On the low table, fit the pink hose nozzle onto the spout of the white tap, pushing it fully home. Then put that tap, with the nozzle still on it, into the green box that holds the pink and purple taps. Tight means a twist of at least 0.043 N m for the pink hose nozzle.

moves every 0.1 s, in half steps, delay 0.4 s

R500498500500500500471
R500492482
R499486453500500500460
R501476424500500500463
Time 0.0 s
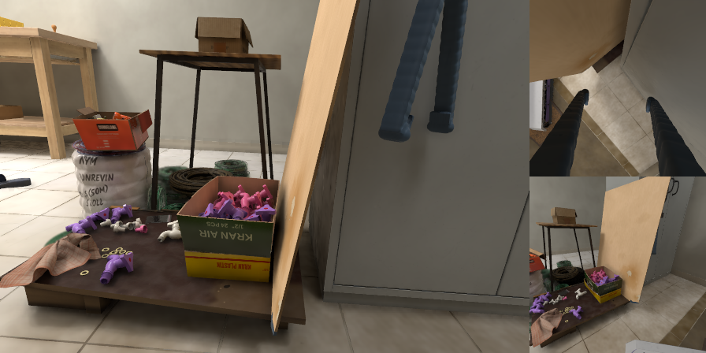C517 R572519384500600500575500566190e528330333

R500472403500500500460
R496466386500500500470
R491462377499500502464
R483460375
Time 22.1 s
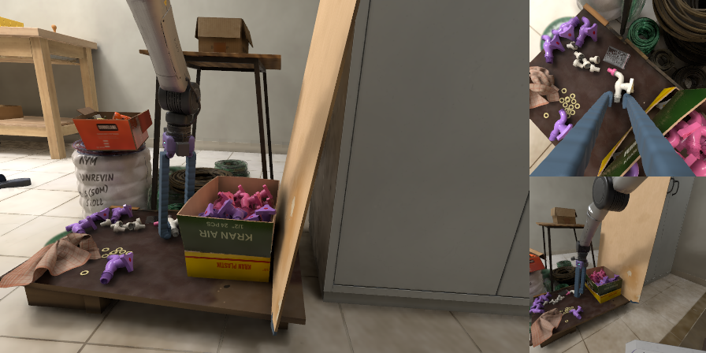C517 R433612457489599511586504551031e442438363

R500468500
R492446502500500500490
R462442511501506498500
R430464517503514497470
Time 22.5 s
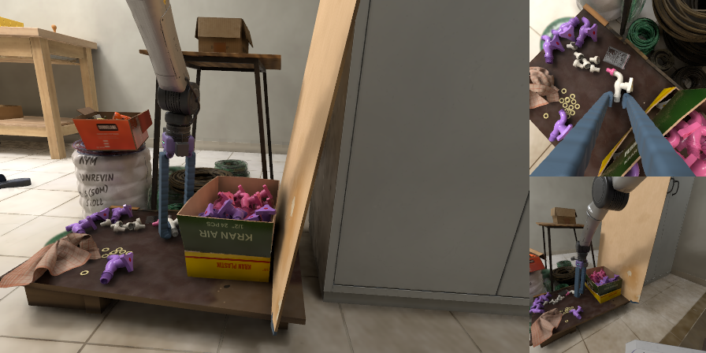C517 R433612457489599511586504551031e442437364

R420480533509524496500
R429488548516530496500
R443496553516528500500
R459504551517522502500
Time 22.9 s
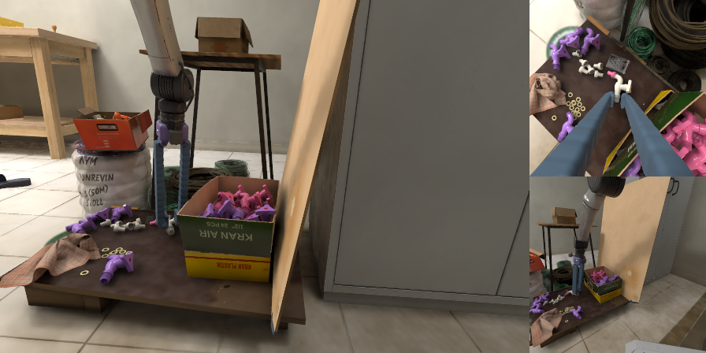C517 R427603459490599513588502548016e440424368

R478510544513514501500
R492508535
R501506520505502503500
R501502512
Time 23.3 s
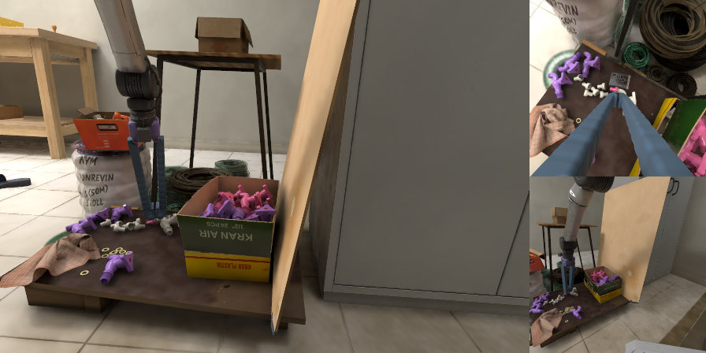C517 R413602469496597524596497529000e426422368

hold
hold
hold
R513484485496492499510
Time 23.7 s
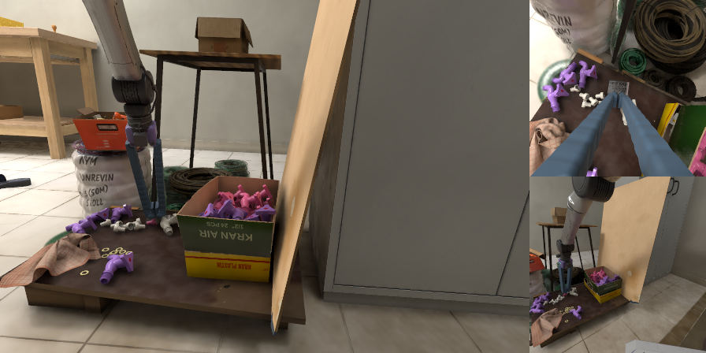C517 R412604475497596528597496525000e424431365

R527474465491484496523
R535474447487472497500
R538492434481464496511
R548504441483466498500
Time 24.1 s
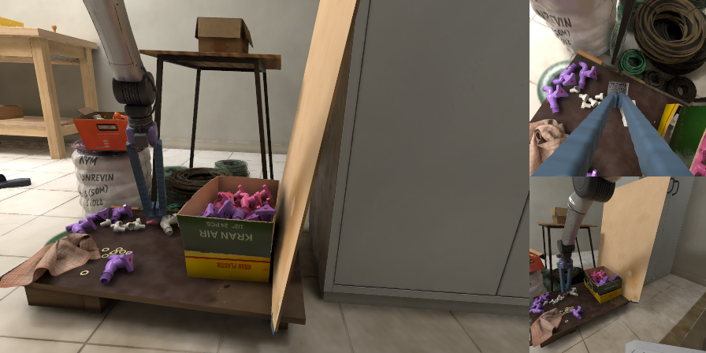C517 R412604475496596528597496525000e424431365

R552514457488476501500
R539528474492488502500
R522542489
R507548494
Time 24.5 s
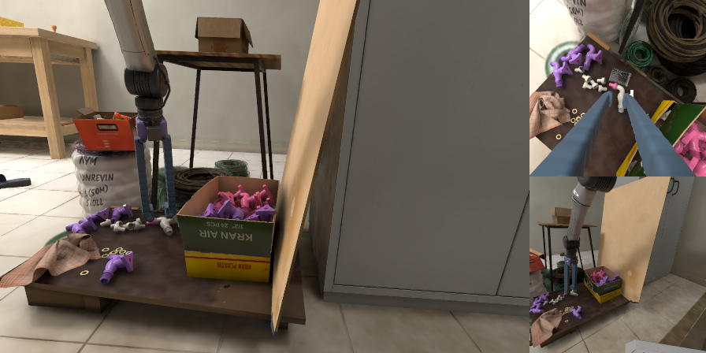C517 R419601464494598518589497546034e430421369

R496554493496498501491
R492552494
R498564455
hold
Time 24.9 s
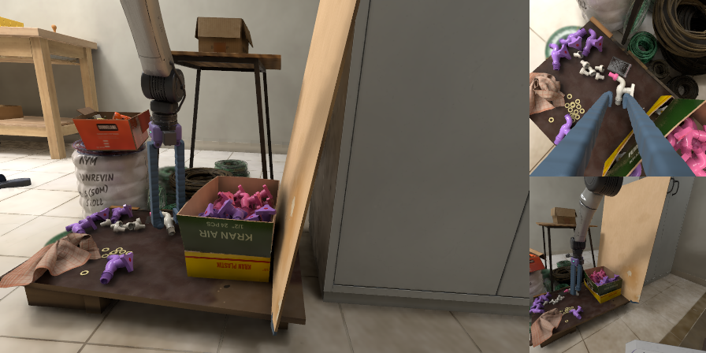C517 R427604460493599515585498552034e436424368

R503558452483500506494
hold
hold
R506558449
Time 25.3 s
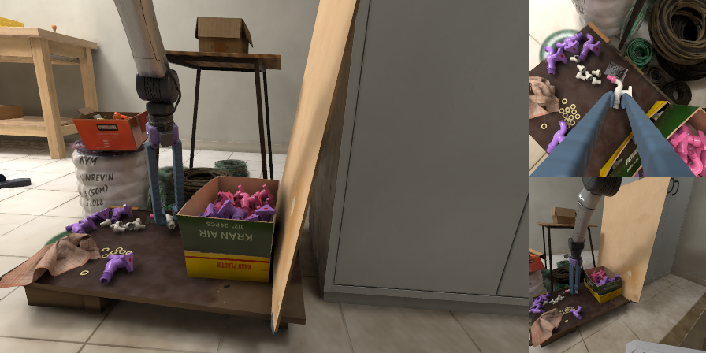C517 R426604465495598521585493553025e434424368

R506558449481500507495
hold
R505560452483502506500
hold
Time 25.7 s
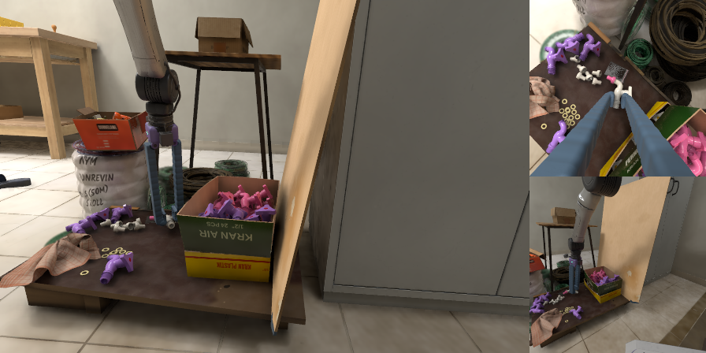C517 R426604466495598521584493553023e434425368

hold
R504542464488500503510
R503524477492500502506
R502508491494500501500
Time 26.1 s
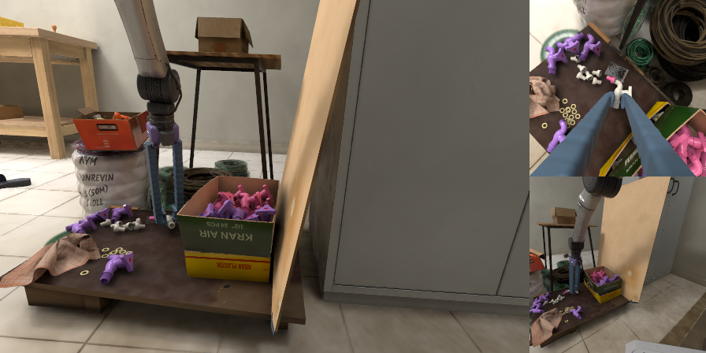C517 R426604466494598520584494553022e434426367

R501492514494500501497
R500478508
R504468499495502503505
R510470481493502506500
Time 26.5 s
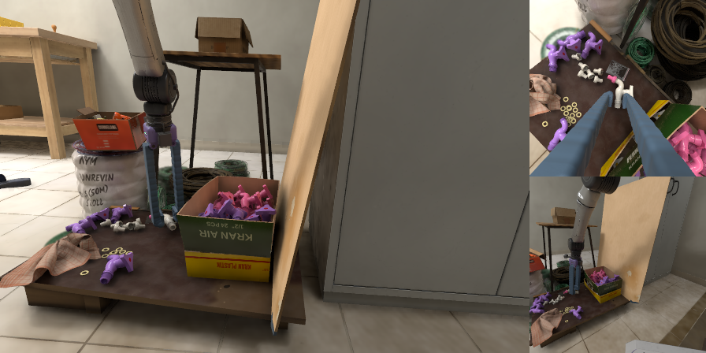C517 R426604464496598521584492554029e434422369

R516488463487502507500
R513500468489502507500
R506506482
R503506493
